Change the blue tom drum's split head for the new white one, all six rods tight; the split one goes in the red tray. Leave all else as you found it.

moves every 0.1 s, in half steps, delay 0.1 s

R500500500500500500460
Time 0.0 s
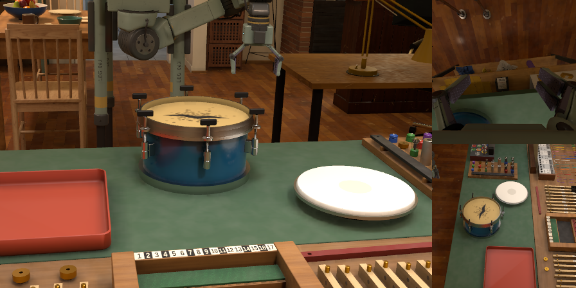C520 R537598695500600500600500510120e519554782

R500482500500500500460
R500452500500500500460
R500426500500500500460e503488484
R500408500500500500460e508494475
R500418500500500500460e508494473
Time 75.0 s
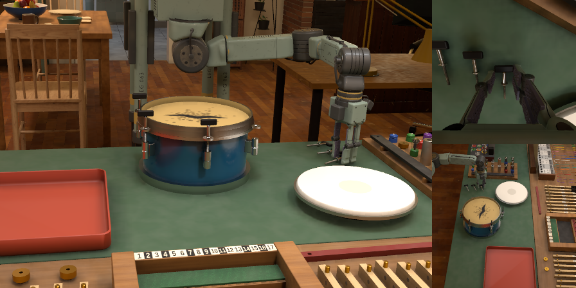C520 R592632620500600500556500417038e576577709

R500500500
hold
hold
R500474500e498480498
R496444498e496466496
R482422493e494458494
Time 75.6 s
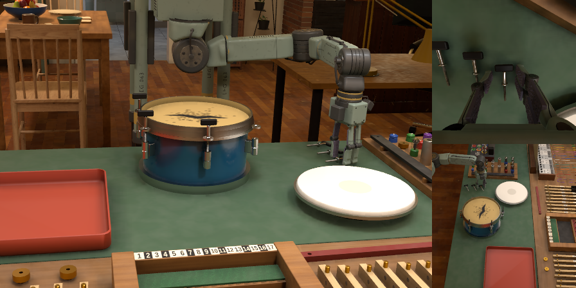C520 R592629620500600500556500417045e576573709

R463418488e493458488
R443420484e491456485
R428420479e490458477
R424424477e488456473
R426424475e486456471
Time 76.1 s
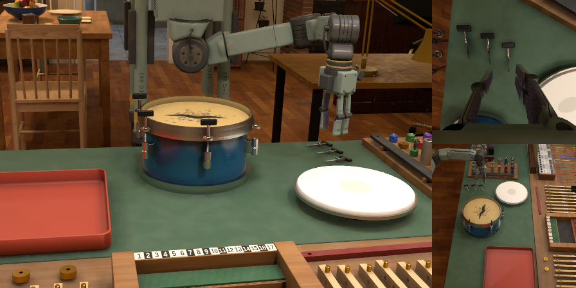C520 R579608616500600500556500417045e573562705

R424426475e484456469
R422424475500502500481
R422432467
R419442457500504500500e478464443
R418462441500510502500e475470429
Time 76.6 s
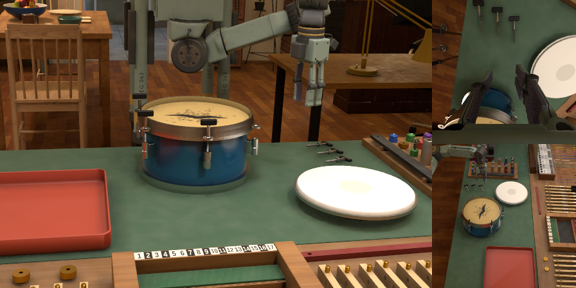C520 R559589609501600500555499417045e569551694

R419480431500514502500e475482421
R421492425500514500500e472492416
R423498421500516500500e466496412
R422502419498516500500e462498412
R422502419498516500500e456500413
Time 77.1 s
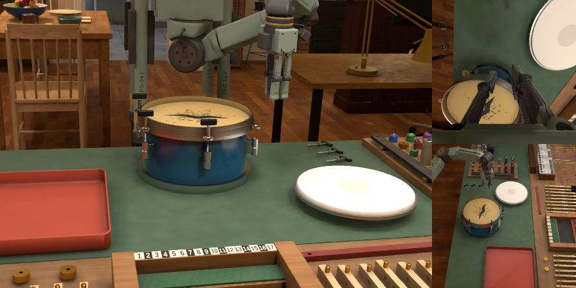C520 R538585590500600501544501410026e560548671

R422500419498516500500e450500413
R425500421498516500500e444502415
R425500421498516500500e438504418
R427500421498516500500e433506420
R431500426498516500500e431506426
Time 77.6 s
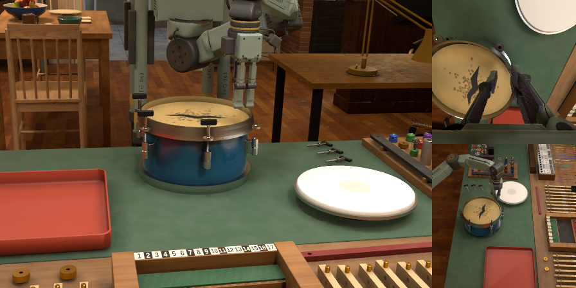C520 R517585569500600501531501405026e544549648

R440502434498514500500e434508438
R453502449498510498500e445506456
R470502464498506498500
R485500481
hold
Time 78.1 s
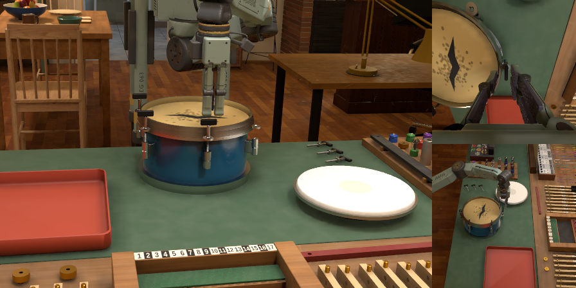C520 R504585555500600500521500402026e531550637

hold
hold
hold
hold
hold
R502516500500500500497
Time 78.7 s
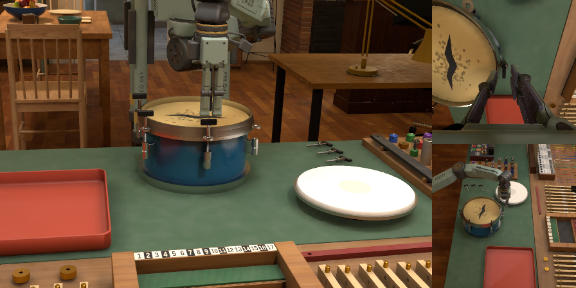C520 R504585555500600500521500402026e531550637

R502534500
R502538500
R500530500
R500516502
hold
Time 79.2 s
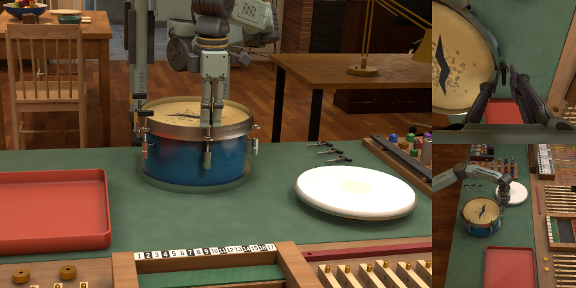C520 R504592555500600500521500402023e534554638

R500500500
R498500500500502502477
hold
R500500500500500500500
hold
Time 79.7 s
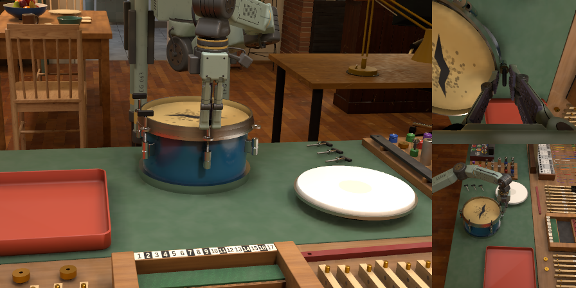C520 R504592555500600500521500402013e534554638

hold
hold
hold
hold
R500500500500492500500
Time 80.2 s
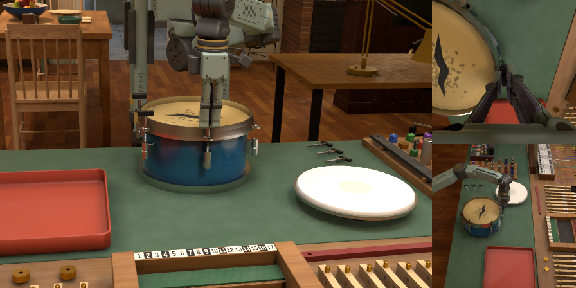C520 R504592555500600500521500402007e534554638

R500500500500454500500e498490504
R500500500500412500500
R500500500500388500500e494482502
R500500500500386500500
R500500500500386500500e494484502
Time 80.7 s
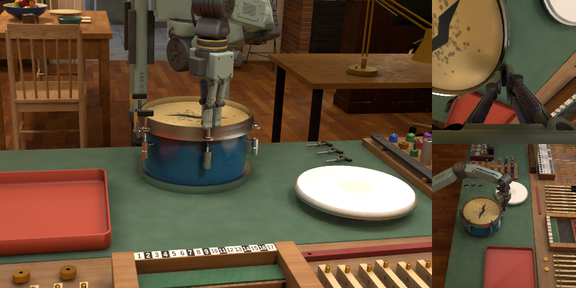C520 R504592555500600500580500441007e533551639

R500500500500386500500
R500500500500386500500e494484504
R500500500500386500500
R500500500500386500500
R500500500500386500500
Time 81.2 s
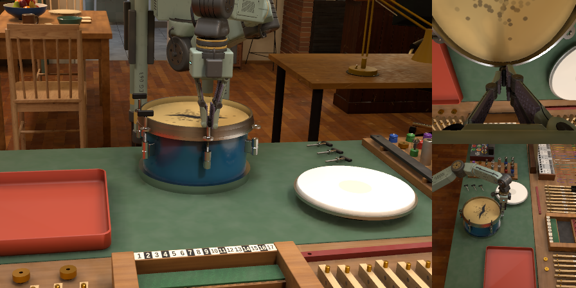C520 R504592555500600500592500538007e532548639

R500500500500388500500
R500500500500394500500
R500500500500434500500
R502500500500472500500
hold
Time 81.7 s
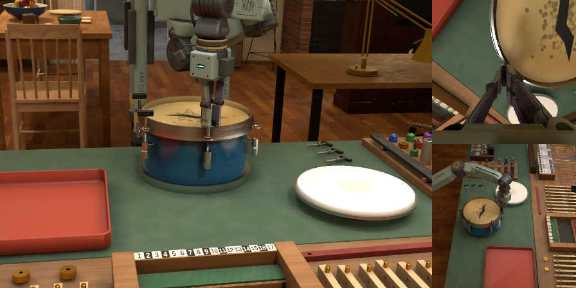C520 R504592555500600500545500589007e532547640

hold
R500500500500500500540
R500500500500500500540
R500500500500500500540
R500500500500500500538
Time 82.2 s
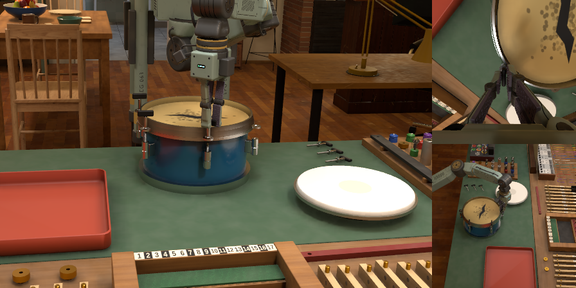C520 R504592555500600500545500589017e532547640

hold
hold
hold
hold
R504500500500502500500
